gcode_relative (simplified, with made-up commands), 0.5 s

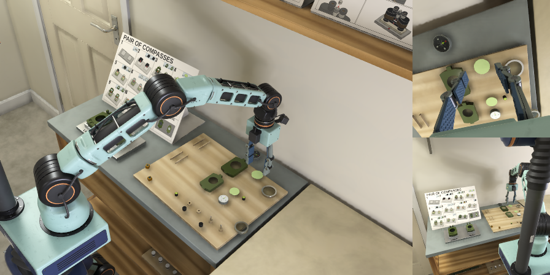R 644 -193 73, 0 0 -100, 0 -100 0, 63. Base. Camera -271 -859 1147, 53 54 -65, 72 -69 2

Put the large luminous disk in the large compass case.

G91 G1 X0.7 Y-1.3 Z-4.5
